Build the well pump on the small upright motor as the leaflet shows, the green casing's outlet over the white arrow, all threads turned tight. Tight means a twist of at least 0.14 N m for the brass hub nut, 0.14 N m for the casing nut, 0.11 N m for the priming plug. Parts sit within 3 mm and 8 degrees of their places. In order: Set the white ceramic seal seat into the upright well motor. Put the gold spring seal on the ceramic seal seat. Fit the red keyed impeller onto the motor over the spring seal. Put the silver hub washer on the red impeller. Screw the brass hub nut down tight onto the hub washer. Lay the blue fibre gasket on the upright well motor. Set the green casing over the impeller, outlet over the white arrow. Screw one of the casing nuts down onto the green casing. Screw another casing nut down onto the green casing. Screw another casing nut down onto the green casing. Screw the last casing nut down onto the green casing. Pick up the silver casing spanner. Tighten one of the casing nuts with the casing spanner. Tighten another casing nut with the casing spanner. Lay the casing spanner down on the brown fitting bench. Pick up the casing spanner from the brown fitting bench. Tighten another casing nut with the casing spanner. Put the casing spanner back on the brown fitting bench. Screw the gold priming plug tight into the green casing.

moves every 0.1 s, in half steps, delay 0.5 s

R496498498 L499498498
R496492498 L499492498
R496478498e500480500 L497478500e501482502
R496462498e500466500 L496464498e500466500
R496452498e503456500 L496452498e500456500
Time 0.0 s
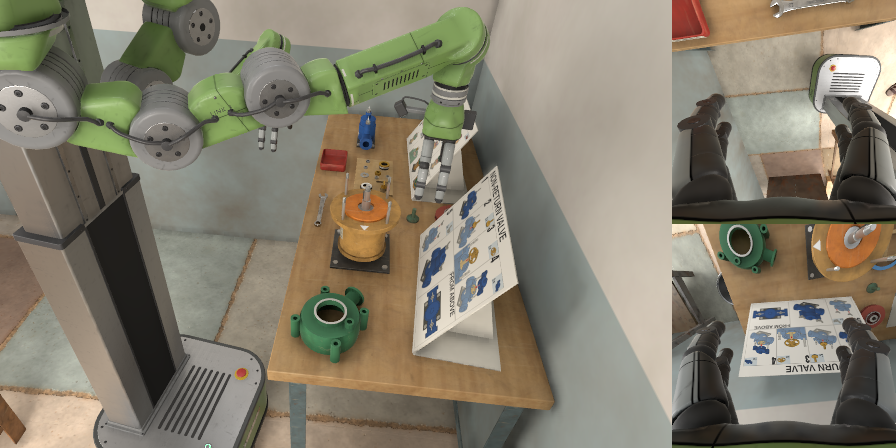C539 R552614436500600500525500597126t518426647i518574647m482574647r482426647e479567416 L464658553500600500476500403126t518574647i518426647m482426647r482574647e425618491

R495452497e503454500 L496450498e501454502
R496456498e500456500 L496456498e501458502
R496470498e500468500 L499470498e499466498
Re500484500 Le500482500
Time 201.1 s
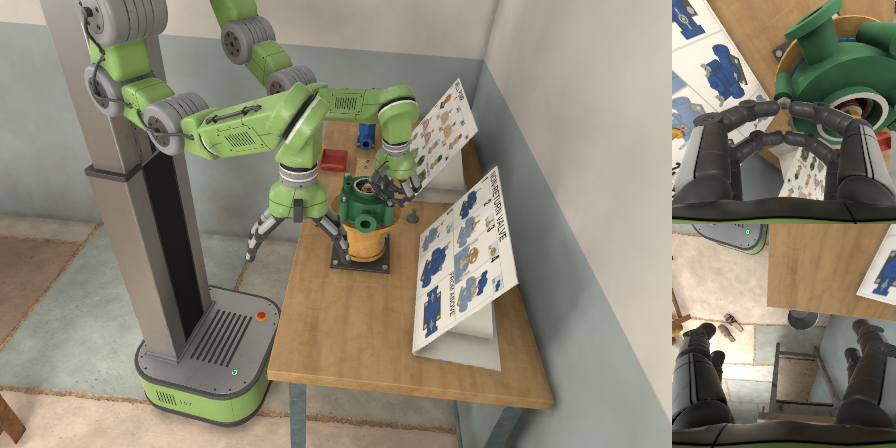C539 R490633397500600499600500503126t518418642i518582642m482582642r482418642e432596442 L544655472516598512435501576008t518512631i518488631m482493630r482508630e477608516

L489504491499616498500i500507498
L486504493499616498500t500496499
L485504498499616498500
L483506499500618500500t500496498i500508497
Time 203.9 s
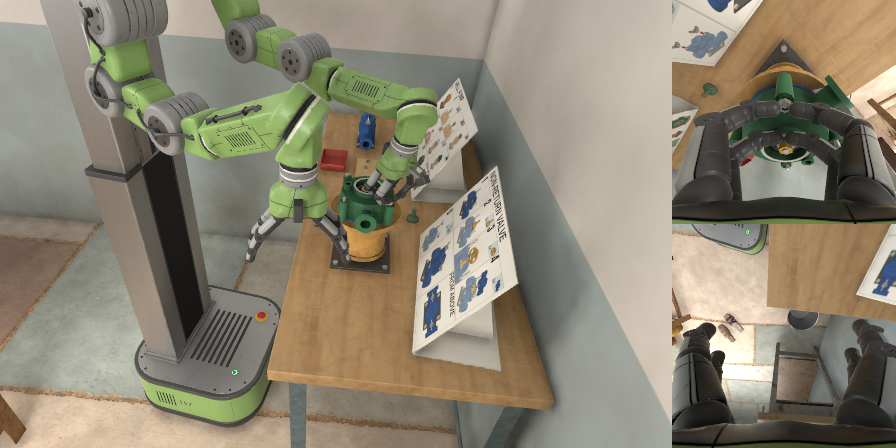C539 R490633397500600499600500503126t518418642i518582642m482582642r482418642e432596442 L538656472487598516420499440008t518512629i518489629m482488630r482512630e486587512

L501498489498384501500
L502500490500384503500t500501501i500498502
L505500490500386503500
L508498491498386501500
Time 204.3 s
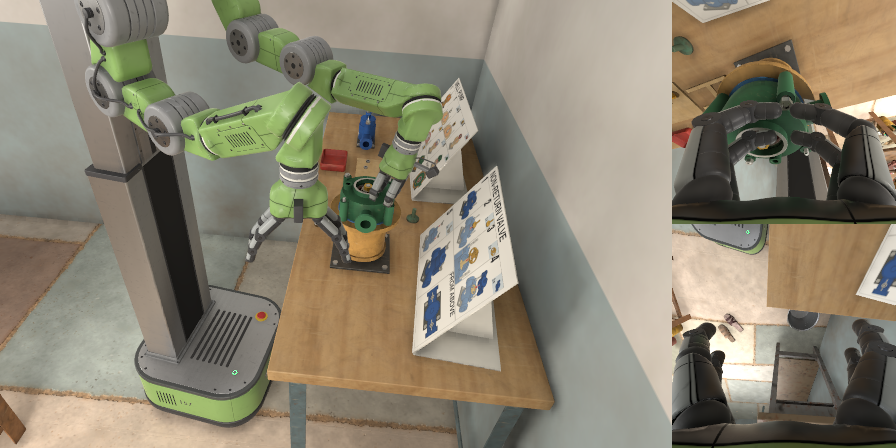C539 R490633397500600499600500503126t518418642i518582642m482582642r482418642e432596442 L536654470480598505476500403008t518514628i518489626m482484631r482516631e487592515

L510498494500384500500
L511500498500384500500
L513498499498386501500
L514500504498386501500
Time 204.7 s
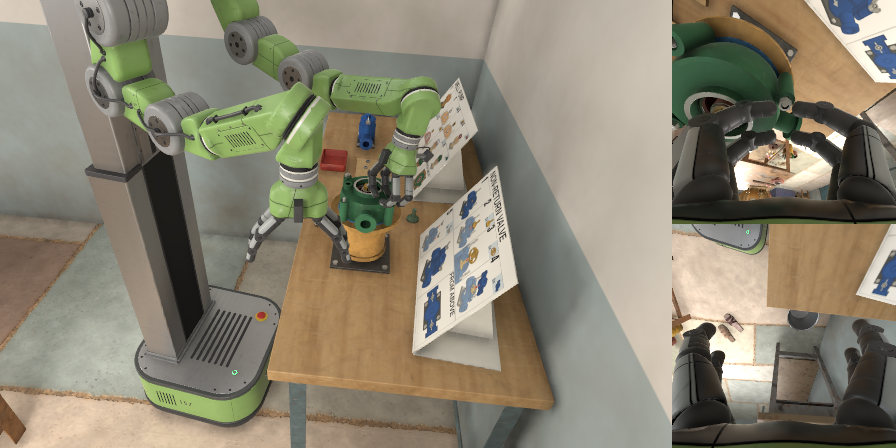C539 R490633397500600499600500503126t518418642i518582642m482582642r482418642e432596442 L537654466483598487559500419014t518515630i518485630m482484631r482516631e484601520

L514500507500384500500
L512498511500384500500
L511498512498384501500
L508500515498384501500
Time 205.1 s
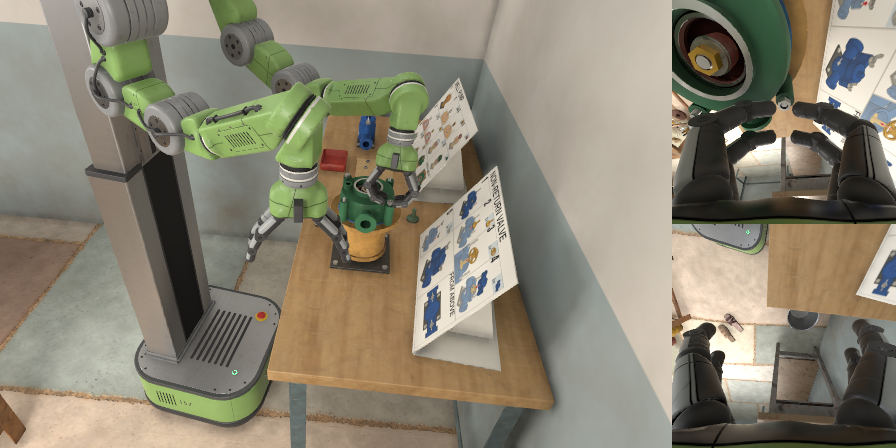C539 R490633397500600499600500503126t518418642i518582642m482582642r482418642e432596442 L540654464499598478600500493015t518515630i518484631m482484631r482516631e479610523

L503498516500386500500
L500498516500386500500
L498498515501384502500
L495502518501384502500
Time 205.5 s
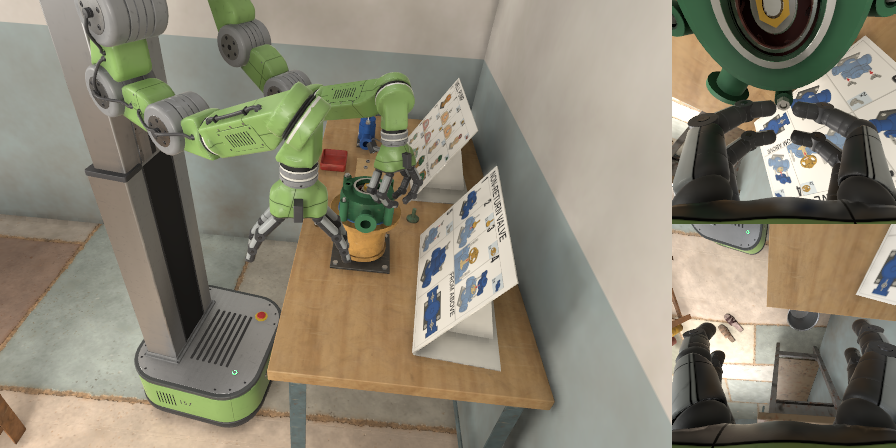C539 R490633397500600499600500503126t518418642i518582642m482582642r482418642e432596442 L544654466516597484570501572015t518515630i518484631m482484631r482516631e475613522

L492500515500386500500t500497500i500503500m500503500r500497500
L488504513500386500500t500495500i500505500m500505500r500495500
L488506513500394500500i500505500m500505500r500495500
L491504508500434500500t500501500i500501499m500501499r500499499
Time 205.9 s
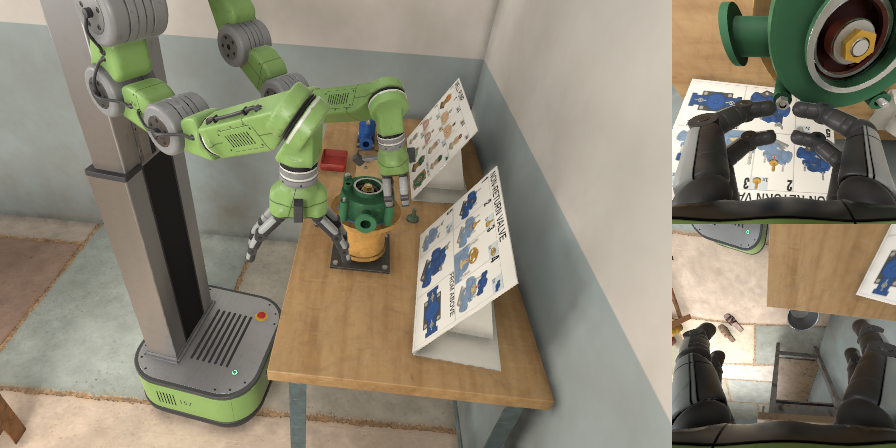C539 R490633397500600499600500503126t518418642i518582642m482582642r482418642e432596442 L545654469522598501490501599015t518515630i518484631m482484631r482516631e476611518

L497502505500484500500t500498498i500505497m500504497r500496497
L503502500500546500500
L507502496500592500500t500497498r500496498
L506500492500612500500t500497499i500504499m500502500
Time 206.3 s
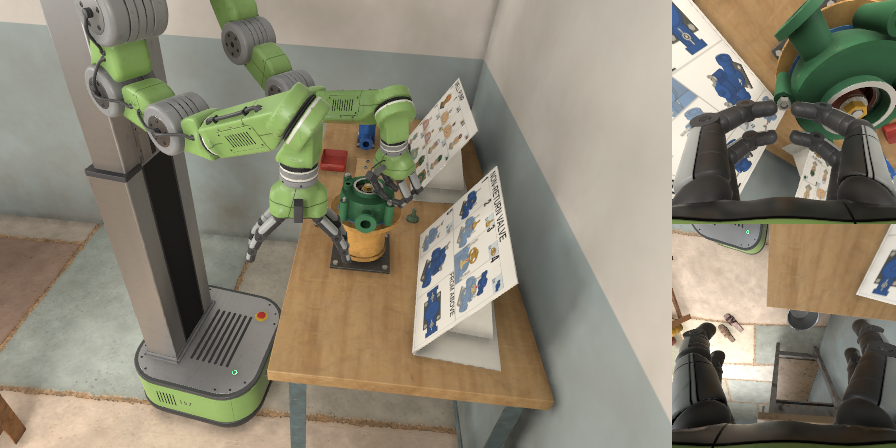C539 R490633397500600499600500503126t518418642i518582642m482582642r482418642e432596442 L543655472513598518418501557009t518512631i518487631m482487631r482513631e480607513

L505500490499618498500
L502502490499618498500i500505498
L499502487500618497500
L495502488500618497500
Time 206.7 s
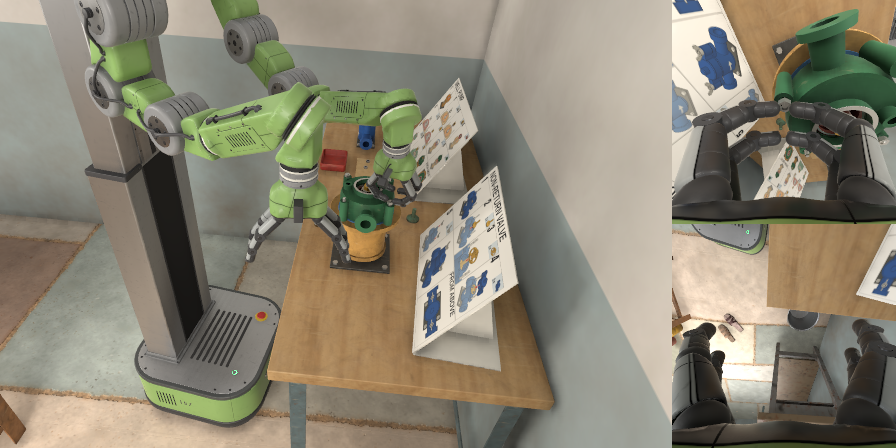C539 R490633397500600499600500503126t518418642i518582642m482582642r482418642e432596442 L543656472514598517420501560008t518512630i518488630m482491628r482509628e478608514

L494502490499618498500
L489502491499618498500
L488502492499618498500
L486502496499616498500
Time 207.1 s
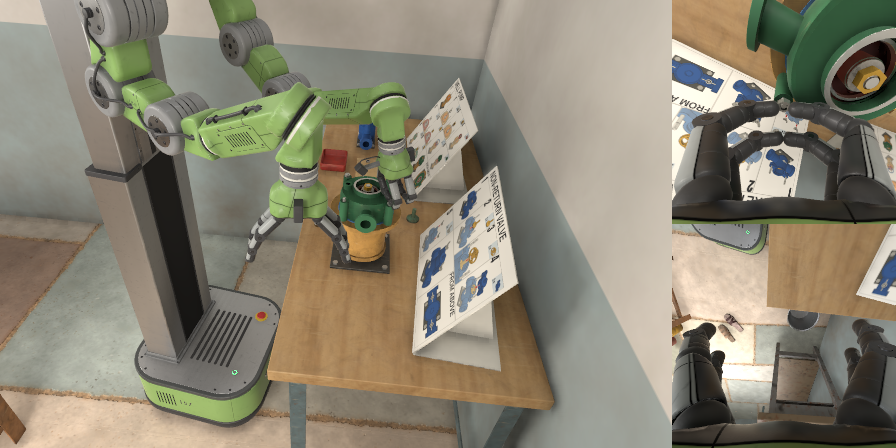C539 R490633397500600499600500503126t518418642i518582642m482582642r482418642e432596442 L545655469522598500494501600008t518511630i518487630m482492628r482507628e475613519

L483502499499618498500
L483502502499618498500
L483502505499618498500
L484502509499618498500
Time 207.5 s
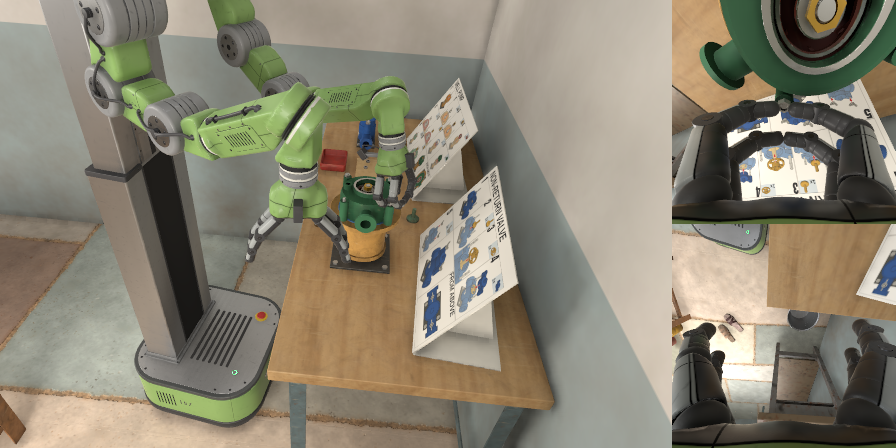C539 R490633397500600499600500503126t518418642i518582642m482582642r482418642e432596442 L543655465515597483573501568007t518512630i518488630m482492628r482507628e476613523

L485502510499618498500
L486502515499616498500
L489502518499616498500
L492502518500616500500
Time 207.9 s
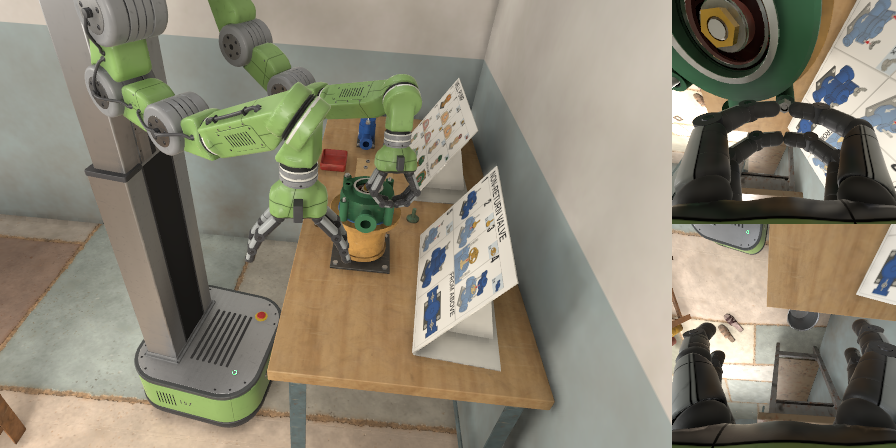C539 R490633397500600499600500503126t518418642i518582642m482582642r482418642e432596442 L540655464497597477599500488007t518512630i518488630m482492628r482507628e480608522

L495502518500616500500
L499502520500616500500
L501502520500616500500t500496498i500505498m500501499r500498499
L505502517500616500500
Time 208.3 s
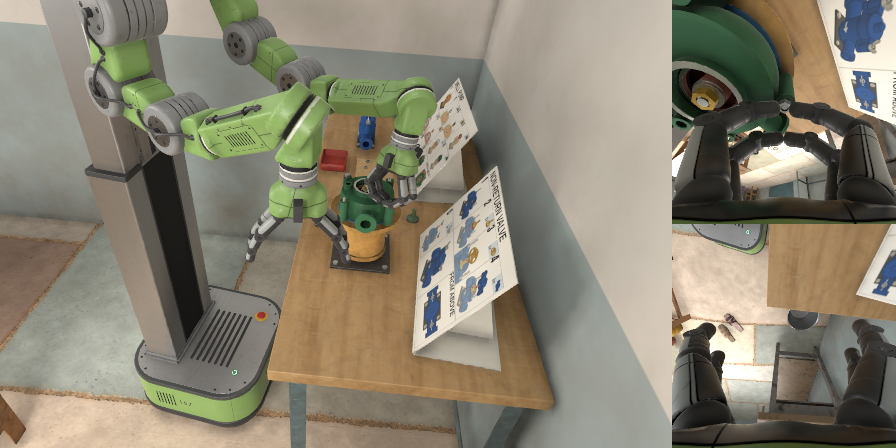C539 R490633397500600499600500503126t518418642i518582642m482582642r482418642e432596442 L537656466481597487554499416007t518512630i518488630m482492628r482507628e486599518

L506502516500608500500
L502502511500568500500t500495498i500506497m500503499r500498499
L499502508500524500500i500507497r500497499
Lt500494497i500508496m500504498r500496498
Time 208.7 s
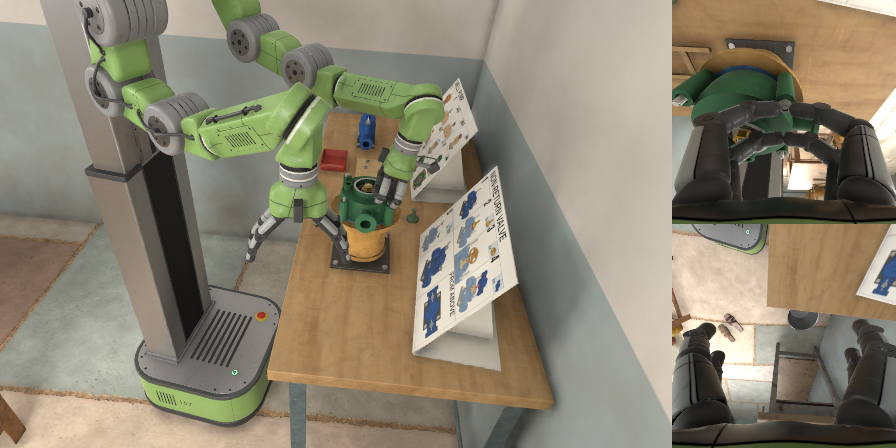C539 R490633397500600499600500503126t518418642i518582642m482582642r482418642e432596442 L536656470478597506471499404007t518512630i518489630m482492628r482507628e488590513

L497502505
Lt500495498i500507497
L497500505t500498499i500503499m500501499r500499499
L497498505500492500500t500501500i500499500m500499500r500501500
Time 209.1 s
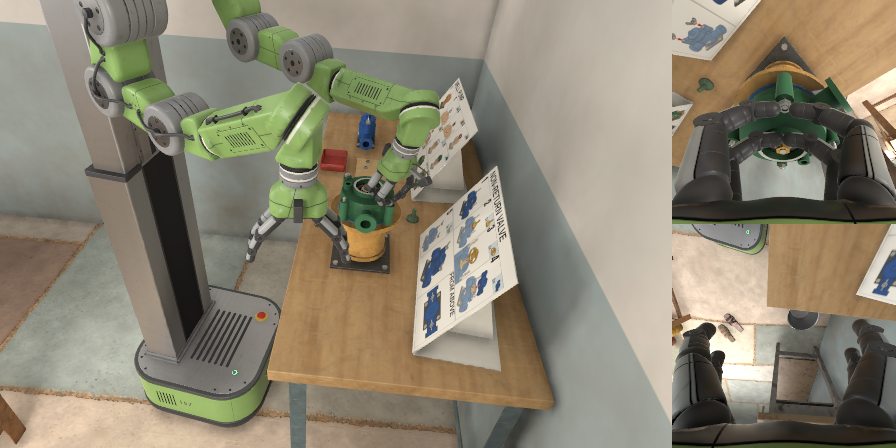C539 R490633397500600499600500503126t518418642i518582642m482582642r482418642e432596442 L538656472486598517420499440007t518512630i518488630m482493628r482506628e487586511

L493496501500452500500t500502500m500498500r500502500
L490492495500408500500t500503500i500497500m500498500r500502500
L491492489500388500500t500503500i500497500m500497500r500503500
L494496487500386503500t500503500m500496500r500504500
L497498487500386503500t500501500m500495501r500506501
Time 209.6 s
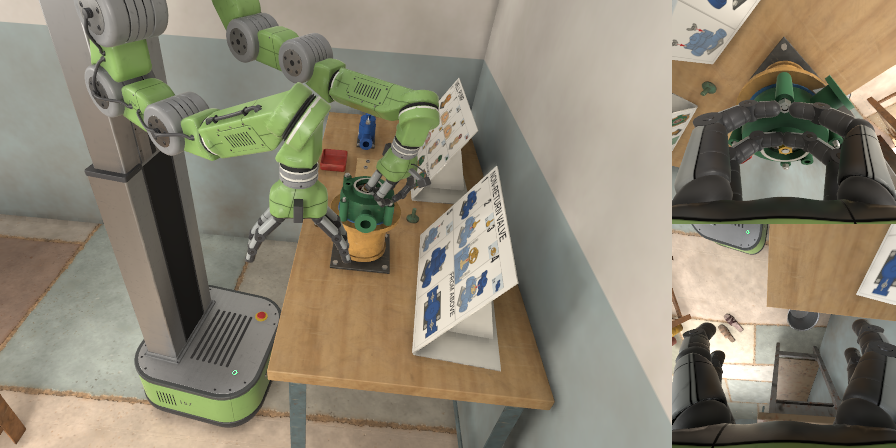C539 R490633397500600499600500503126t518418642i518582642m482582642r482418642e432596442 L538656472486598517420499440007t518512630i518488630m482493628r482506627e487586511

L499498487498384501500m500495502r500505502
L502498490498384501500i500499500r500504502
L503498492500386503500t500500501i500499501m500498502r500503502
L509498492498386501500
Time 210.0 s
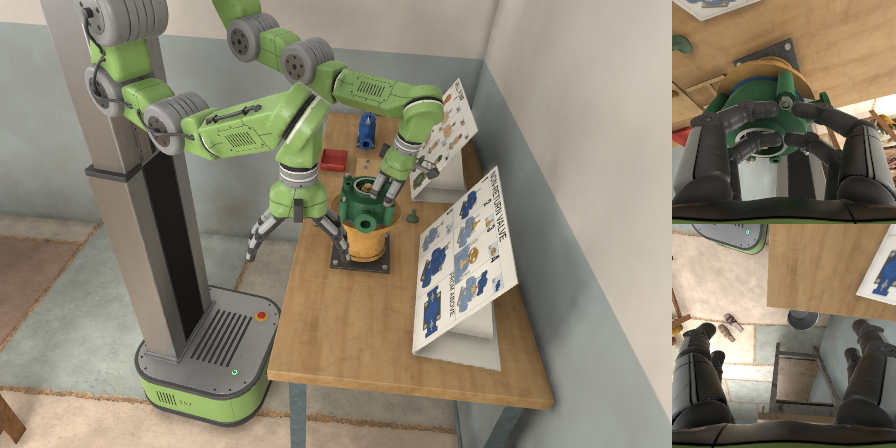C539 R490633397500600499600500503126t518418642i518582642m482582642r482418642e432596442 L536655470478597505475499403013t518515630i518486630m482490628r482509628e488592514

L510500494500384500500
L511498498498384501500
L513498499498384501500
L514500504498386501500
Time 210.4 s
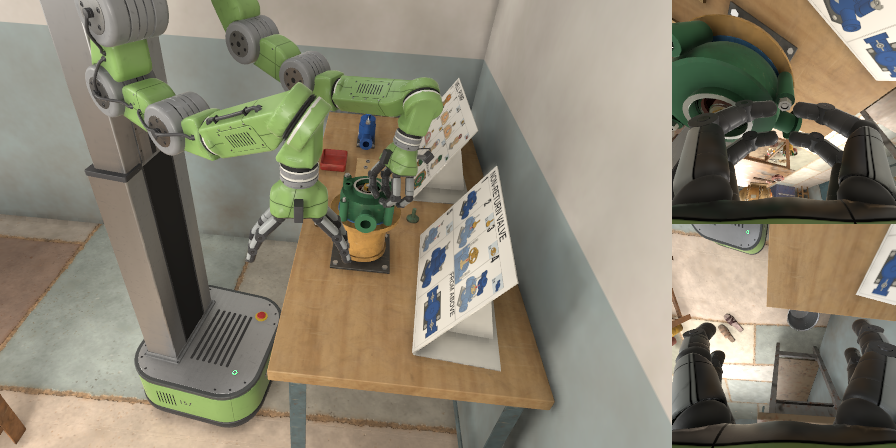C539 R490633397500600499600500503126t518418642i518582642m482582642r482418642e432596442 L537655466481597486559499419015t518516630i518485630m482485630r482514629e485602520

L514500507498386501500
L511498509498384501500
L508500512501384502500
L506498513500384500500
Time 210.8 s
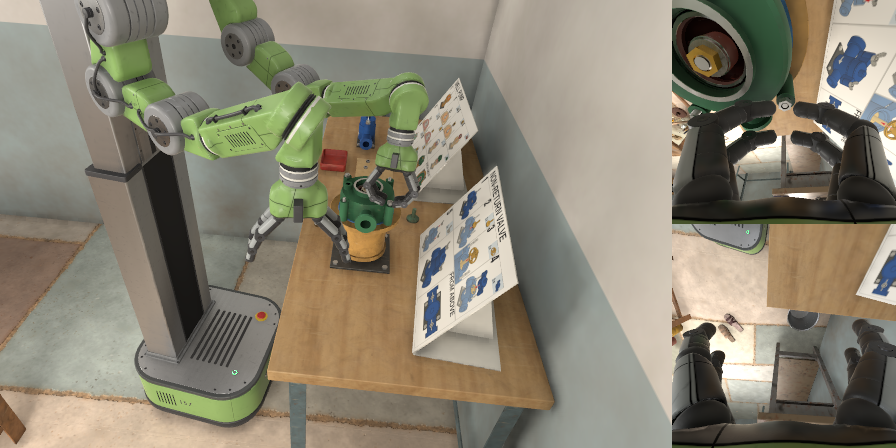C539 R490633397500600499600500503126t518418642i518582642m482582642r482418642e432596442 L540654464499597475600500493016t518516631i518484631m482484631r482516630e478611524

L505498514500384500500
L502500517500386500500
L499498517500386500500
L495500518500386500500
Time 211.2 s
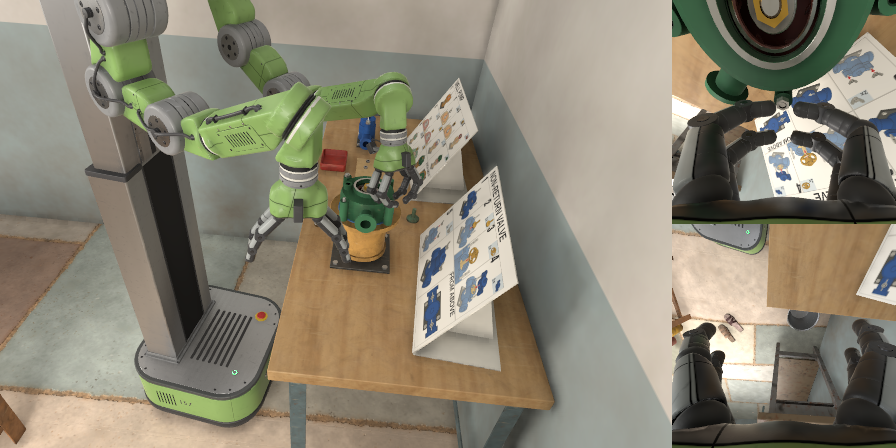C539 R490633397500600499600500503126t518418642i518582642m482582642r482418642e432596442 L543655466517597482570501572016t518516631i518484631m482484631r482516630e474614523

L492500515500386500500t500496500i500503500m500503500r500498500
L489504512501384502500t500494500i500505500m500505500r500495500
L488506511501392502500i500505500m500505500
L491504508500434500500t500497500i500504500m500504500r500495500
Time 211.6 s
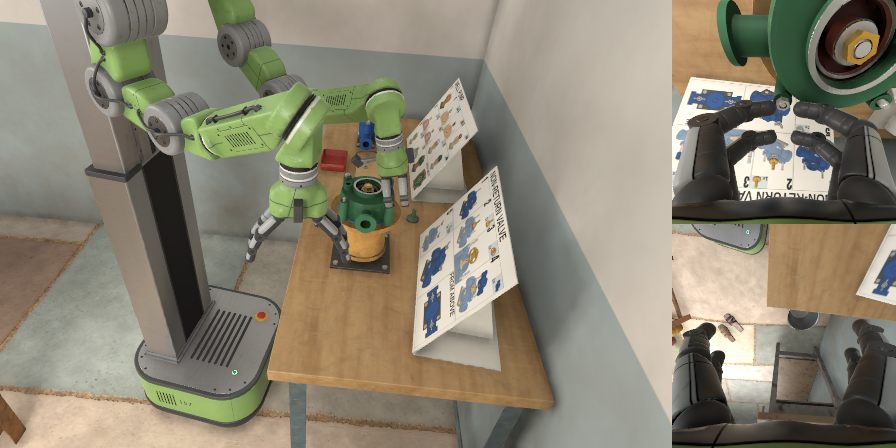C539 R490633397500600499600500503126t518418642i518582642m482582642r482418642e432596442 L545655469524597502490501599016t518516631i518484631m482484631r482516630e474613518

L497502505500486500500t500498497i500505497m500504497r500496497
L503502500500546500500i500504497
L507502496500592500500r500499498
L506502492499612498500t500498499
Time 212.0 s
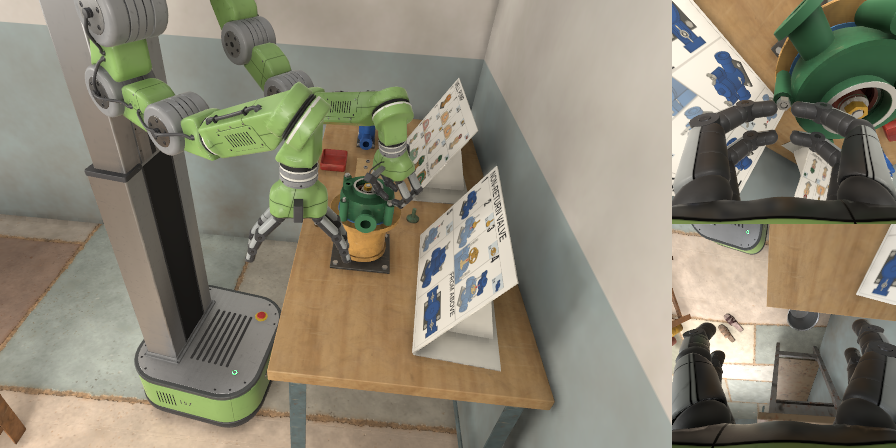C539 R490633397500600499600500503126t518418642i518582642m482582642r482418642e432596442 L543655472514597520417500556009t518512631i518487631m482488631r482513630e480606512

L505500490499618498500
L502500490500618497500
L499500490500618497500
L495502488499618498500
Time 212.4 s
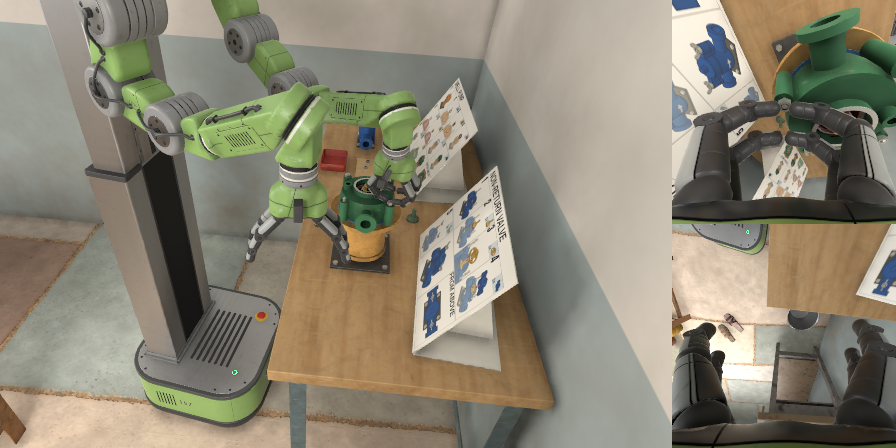C539 R490633397500600499600500503126t518418642i518582642m482582642r482418642e432596442 L543656472515597519420500560008t518512630i518488630m482492628r482509628e478608514

L494502490499618498500
L491502492499616498500
L488502495499616498500
L486502496499618498500
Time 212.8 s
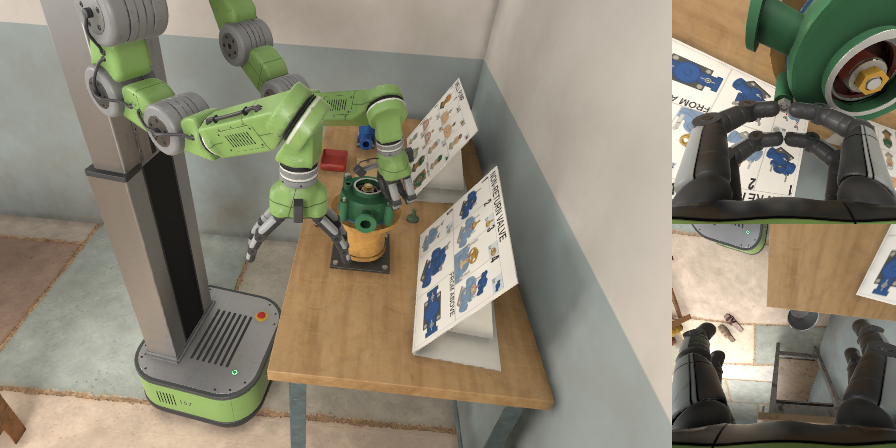C539 R490633397500600499600500503126t518418642i518582642m482582642r482418642e432596442 L545656469525597501494501600008t518512629i518488630m482492628r482509628e473614520

L485502498499618498500
L483502502499618498500i500504499
L484502506499618498500
L485502508499618498500
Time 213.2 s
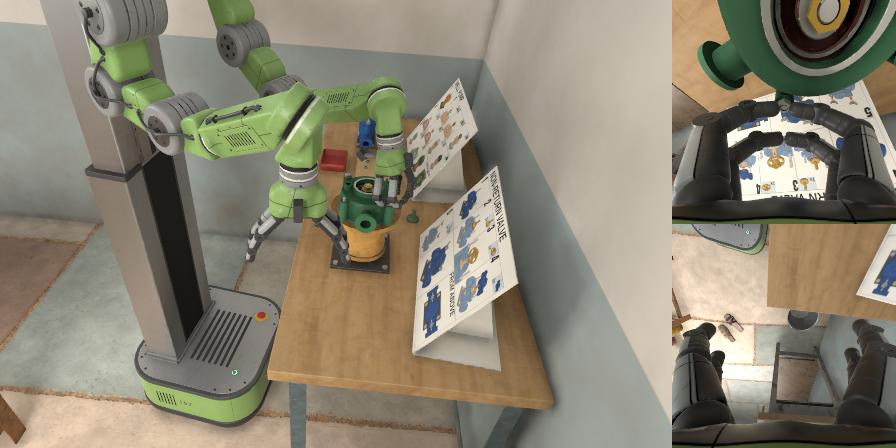C539 R490633397500600499600500503126t518418642i518582642m482582642r482418642e432596442 L543656465517597481573501569008t518512629i518488630m482492628r482509628e475615524

L485502510499616498500
L488502513499618498500
L489502515500616500500
L493502517500618500500
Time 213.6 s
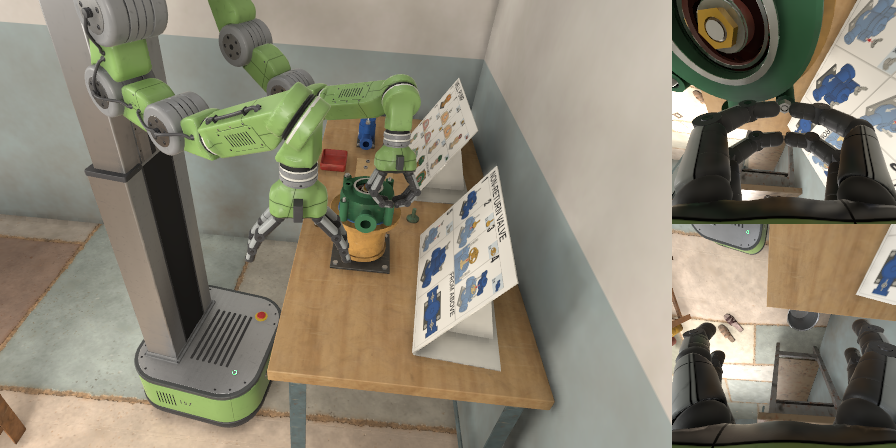C539 R490633397500600499600500503126t518418642i518582642m482582642r482418642e432596442 L540656464497597475599500488008t518512629i518488629m482492628r482509628e480609523

L495502518500618500500
L497502518499616498500
L500502518497616500500
L505502517500616500500
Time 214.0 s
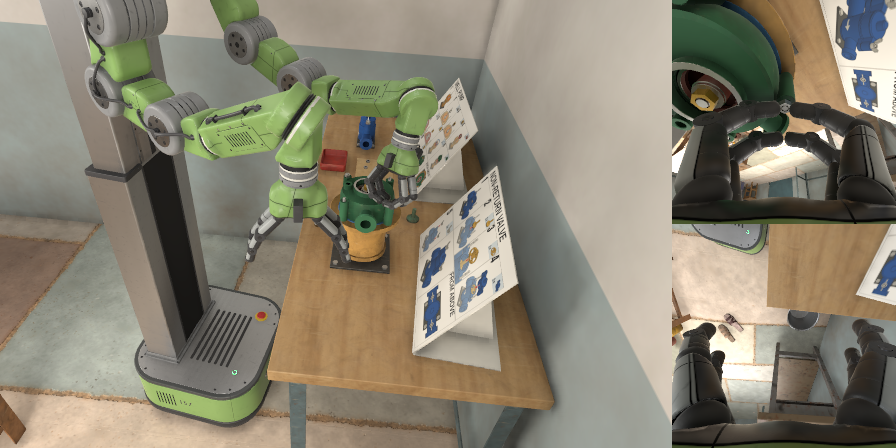C539 R490633397500600499600500503126t518418642i518582642m482582642r482418642e432596442 L537656466479597486554499416008t518512630i518488629m482492628r482509628e487599518

L506502516502608499500
L502500511500568500500
L498500507500524500500
hold
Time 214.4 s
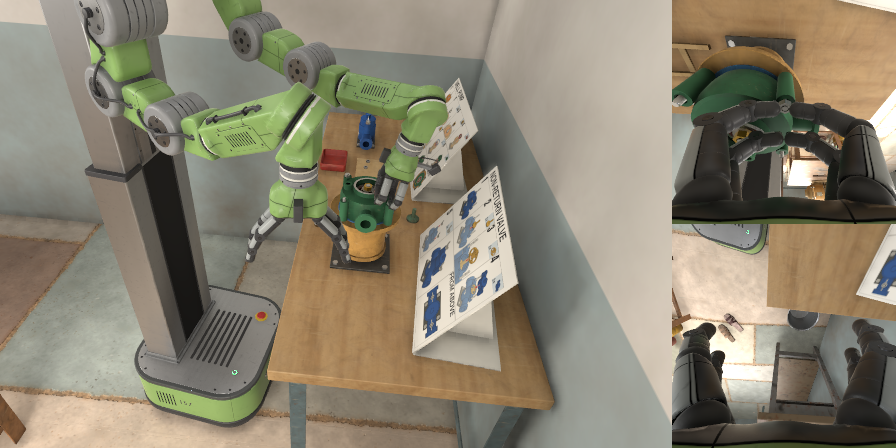C539 R490633397500600499600500503126t518418642i518582642m482582642r482418642e432596442 L536656470476597506471499404008t518513630i518489629m482492628r482509628e490589512

Lt500495499i500506498m500503500r500498500
Lt500496499i500505499
Lt500499500i500502500m500501500r500499500
L495500504500492500500t500501500i500500499m500498500r500501500
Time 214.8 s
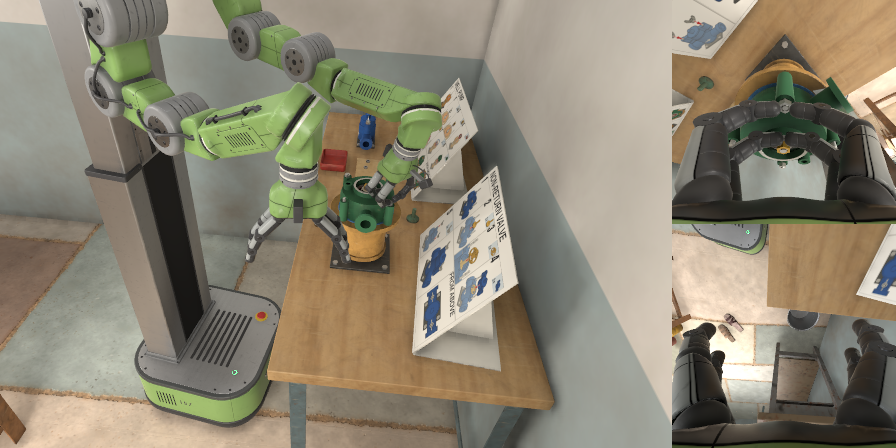C539 R490633397500600499600500503126t518418642i518582642m482582642r482418642e432596442 L538656472485597519420499440008t518513630i518489630m482492628r482509628e488585510

L493496501501452502500t500502500i500499500m500497500r500502500
L490492495500408503500t500503500i500497500m500496500r500503500
L494492490498388501500t500503500i500497500m500496500r500504500
L492496488500384500500i500497500m500495501r500505501
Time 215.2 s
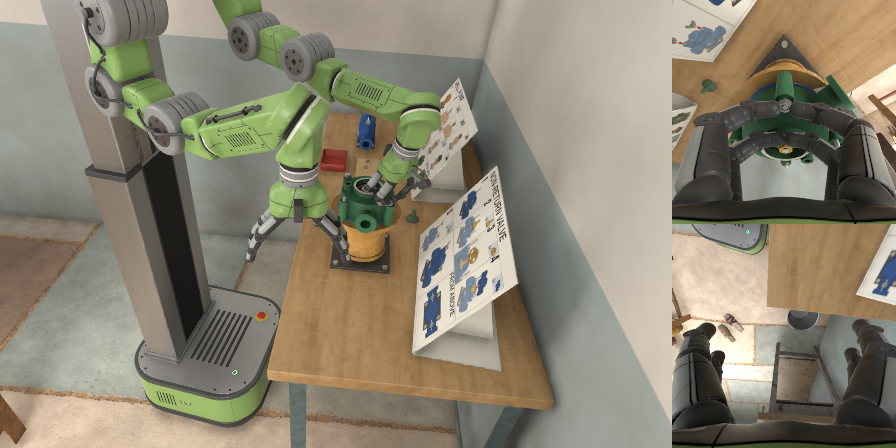C539 R490633397500600499600500503126t518418642i518582642m482582642r482418642e432596442 L538656472485597519420500440007t518512630i518488630m482494628r482508628e488585510

L495496488500384500500m500495502r500504502
L498498489498386501500i500499501m500496502r500503502
L504498489498386501500r500502501
L505500490500386503500
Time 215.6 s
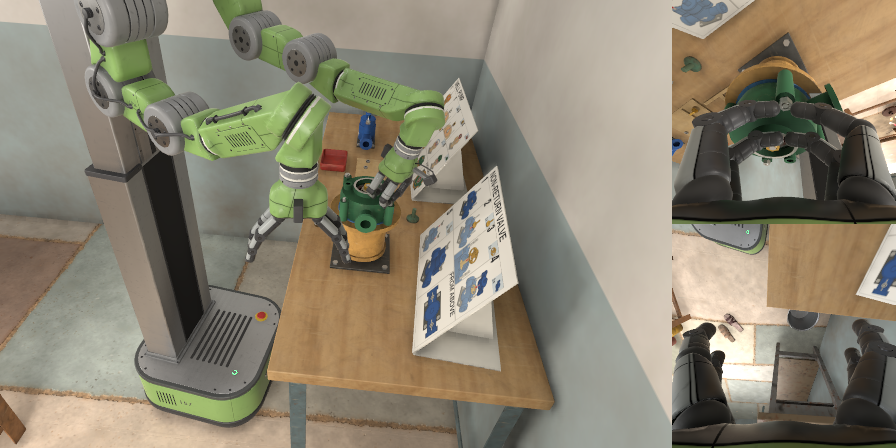C539 R490633397500600499600500503126t518418642i518582642m482582642r482418642e432596442 L536655471477597511455499411011t518515630i518487630m482490628r482510628e490589512

L509498492498386504500
L512498495498386501500
L511500498498384501500
L511500501498384501500
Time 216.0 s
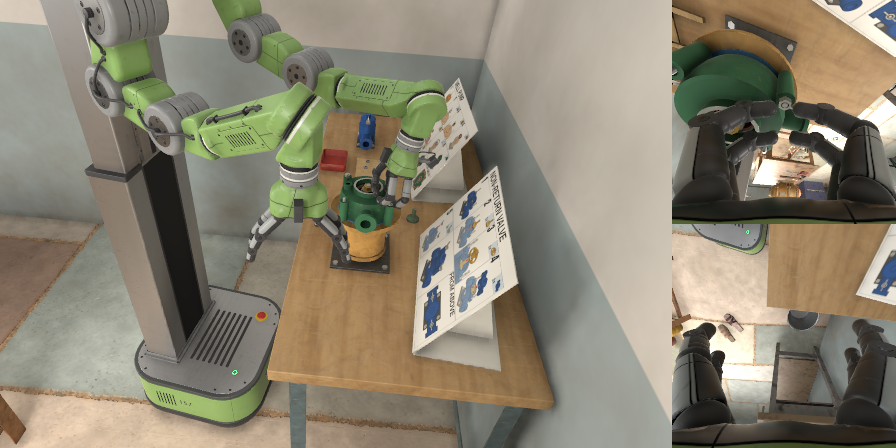C539 R490633397500600499600500503126t518418642i518582642m482582642r482418642e432596442 L536655467477597489540499408015t518516630i518485630m482485630r482515630e487600519

L511498504500384500500
L511498506500384500500
L511498509498386501500
L509500511498384501500
